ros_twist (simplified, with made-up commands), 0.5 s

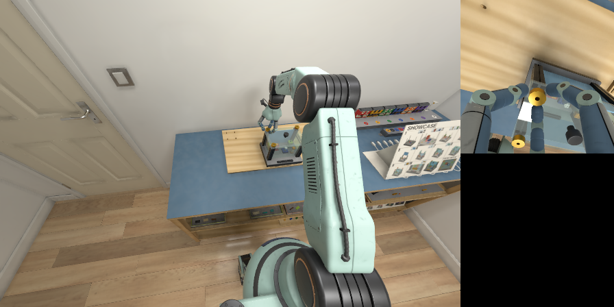R 627 -85 171, 0 0 -100, -19 -98 0, 28, tips 0 -22 146, 19 11 146, -19 11 146. Base. Head -7 53. Camera 41 201 764, 60 -8 -80, -13 -99 0

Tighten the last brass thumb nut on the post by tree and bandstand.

twist: {linear: {x: 0.000, y: -0.001, z: 0.000}, angular: {x: 0.01, y: 0.00, z: 2.08}}
gripper: {position: 0.030}
thumb: {thumb_x: 0.000, thumb_y: 0.000, thumb_z: 0.000}
index: {index_x: 0.000, index_y: 0.000, index_z: 0.000}
middle: {middle_x: 0.000, middle_y: 0.000, middle_z: 0.000}
cmd_vel: {linear: {x: 0.000, y: 0.000}, angular: {z: 0.000}}
head: {pan: 0.00, tilt: 0.00}
